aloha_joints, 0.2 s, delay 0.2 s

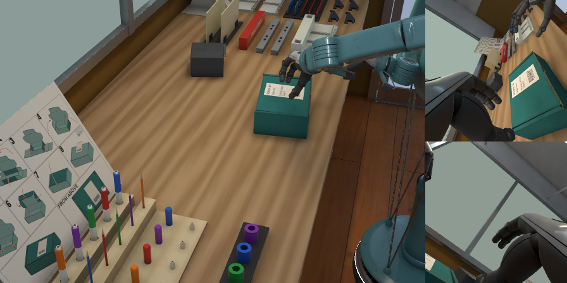R joints 6 18 -62 115 -93 -83 86, 405 -115 141, 87 -27 -40, 36 -20 91, 60, tips 15 9 124, 21 85 126, 4 84 125. L joints 111 34 -129 81 -7 30 80, 573 107 174, 28 -23 -93, -6 96 -26, 47, tips 15 -16 124, 22 -77 126, 4 -78 125. Torso joints 349. Base. Camera 891 1423 879, -7 -83 -55, -100 8 1
[1.938, 0.589, -2.259, 1.418, -0.115, 0.516, 1.396, 0.49, 0.015, -0.016, 0.124, 0.022, -0.077, 0.126, 0.004, -0.078, 0.125, 0.106, 0.306, -1.089, 2.015, -1.630, -1.450, 1.497, 0.62, 0.015, 0.009, 0.124, 0.021, 0.085, 0.126, 0.004, 0.084, 0.125, 0.349, 0.000, 0.000, 0.000]

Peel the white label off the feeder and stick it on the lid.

done
